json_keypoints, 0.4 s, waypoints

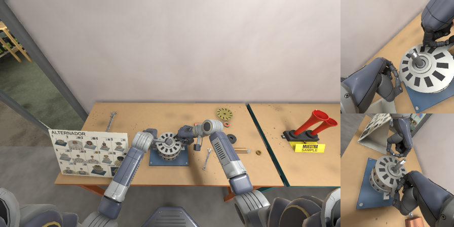R 479 -74 116, 0 0 -100, 46 89 0, 0, tips 17 35 106, 19 57 108, 7 44 67, -10 41 60, -21 41 54. L 478 91 116, -2 1 -100, -100 5 2, 0, tips 18 -34 106, 20 -56 107, 7 -43 68, -10 -41 61, -22 -41 55. Base. Head 0 50. Camera 110 -1 810, 64 0 -77, 0 -100 0
{"right": {"points": [479.8, -74.3, 236.5, 474.6, -83.0, 116.5, 483.9, -64.8, 116.5], "thumb": [16.5, 34.7, 105.7], "index": [18.7, 56.6, 107.6], "middle": [6.6, 43.6, 67.2], "ring": [-9.5, 41.2, 59.9], "little": [-21.4, 40.7, 54.1]}, "left": {"points": [480.1, 89.8, 236.4, 468.1, 91.1, 116.6, 488.3, 90.1, 116.3], "thumb": [17.8, -34.2, 106.4], "index": [19.5, -55.6, 107.4], "middle": [6.7, -43.3, 67.8], "ring": [-10.1, -41.1, 60.5], "little": [-21.8, -40.5, 54.6]}, "base": [0.0, 0.0, 0.000], "head": [0.001, 0.872]}

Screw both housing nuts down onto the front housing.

{"right": {"points": [477.6, -74.9, 234.9, 467.8, -78.4, 115.0, 486.2, -70.6, 114.9], "thumb": [18.9, 42.6, 101.7], "index": [20.5, 47.6, 102.6], "middle": [6.6, 44.9, 64.7], "ring": [-10.5, 42.2, 57.9], "little": [-21.4, 40.7, 52.1]}, "left": {"points": [481.4, 90.4, 236.1, 473.1, 98.0, 116.3, 487.7, 84.3, 116.0], "thumb": [18.7, -43.1, 101.5], "index": [20.9, -46.6, 103.5], "middle": [6.7, -43.6, 64.2], "ring": [-10.0, -42.1, 57.5], "little": [-21.8, -41.8, 52.0]}, "base": [-0.1, 0.2, 0.000]}
